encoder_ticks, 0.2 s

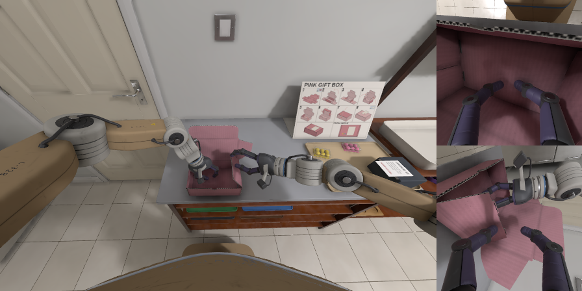R joints 39 47 -65 114 -20 -12 56, 415 -68 154, 44 80 -41, 20 36 91, 40, tips 0 -29 146, 0 28 147. L joints 78 8 -104 73 -54 -3 75, 420 36 23, 6 -30 -95, -19 93 -31, 17, tips 0 16 145, 0 -17 147. Torso joints 560. Base. Head 0 49. Camera 94 -1 607, 66 0 -75, 0 -100 0
2495,2586,1308,3342,1822,1916,2681,40,0,-29,146,0,28,147,2933,2137,862,2876,1438,2011,2906,17,0,16,145,0,-17,147,560,0,0,2048,2049,2602

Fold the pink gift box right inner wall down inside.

2511,2596,1307,3351,1801,1908,2684,39,0,-28,146,0,26,146,2922,2138,857,2868,1449,2010,2898,34,0,33,150,0,-17,147,559,0,0,2048,2049,2602
